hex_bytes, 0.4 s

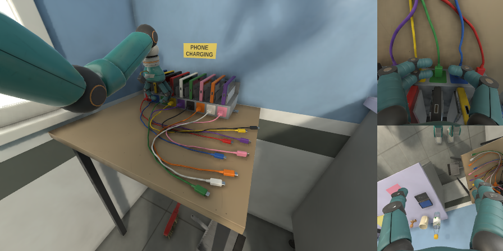R 245 -193 20, 0 100 0, -70 0 72, 126, tips 0 -75 146, 12 74 147, -12 74 147. L -127 219 567, 6 100 8, -89 1 46, 27, tips 0 23 129, 12 -21 131, -12 -21 130. Base. Head 46 31. Camera 254, 0 52 86, 100 0 0

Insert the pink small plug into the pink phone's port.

8008008008008008000008008008008008008008008008009846765C98BC7AFA06CC8800800800800800800800800800800800800800800
